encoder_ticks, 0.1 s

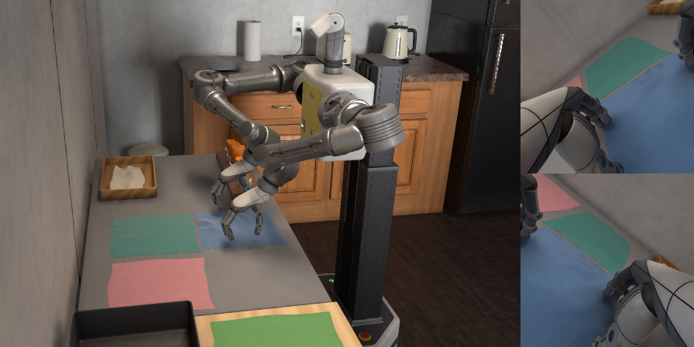R joints 94 5 -84 100 -125 94 -65, 424 182 39, -1 0 -100, 100 0 -1, 62, tips 12 12 134, 25 90 136, 6 90 135, -11 90 131. L joints 47 103 -66 135 -131 45 -112, 425 376 40, -1 0 -100, -100 0 1, 62, tips 12 -12 134, 24 -90 135, 6 -90 136, -11 -91 131. Torso joints 640. Base. Camera 728 1896 853, -21 -90 -38, -98 21 3
3122,2110,1093,3189,627,3115,1312,62,12,12,134,25,90,136,6,90,135,-11,90,131,2587,3225,1292,3586,560,2562,777,62,12,-12,134,24,-90,135,6,-90,136,-11,-91,131,640,0,0,2048

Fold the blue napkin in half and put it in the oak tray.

3117,2102,1088,3194,614,3123,1322,63,13,12,134,25,90,136,6,90,135,-11,90,131,2577,3222,1291,3594,527,2562,802,61,12,-12,134,24,-90,135,6,-90,136,-11,-91,131,640,0,0,2048
